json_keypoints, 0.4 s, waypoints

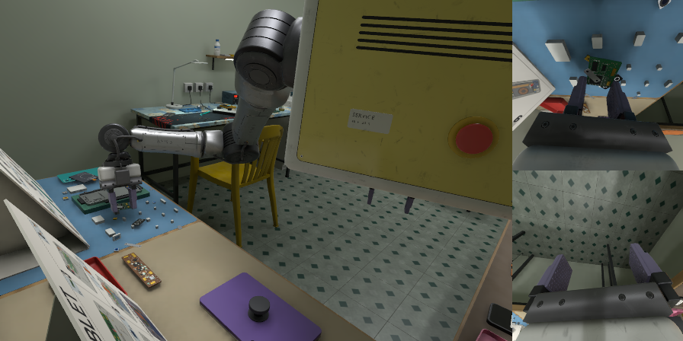R 447 -35 908, 0 0 -100, 0 -100 0, 94. L 44 600 898, -18 -26 -95, 83 -56 0, 35. Base. Camera -499 28 1310, 87 34 -37, 40 -91 9
{"right": {"points": [447.3, -35.2, 1027.7, 447.4, 21.7, 907.6, 447.3, -92.3, 907.7]}, "left": {"points": [66.1, 631.5, 1012.1, 67.3, 584.7, 898.2, 21.6, 615.9, 898.3]}, "base": [0.0, 0.0, 0.000]}

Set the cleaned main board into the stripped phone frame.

{"right": {"points": [447.4, -34.9, 1028.0, 447.5, 22.0, 908.0, 447.5, -92.0, 908.0]}, "left": {"points": [136.8, 596.8, 1010.5, 110.7, 543.8, 902.7, 78.8, 585.9, 902.7]}, "base": [0.0, 0.1, 0.000]}
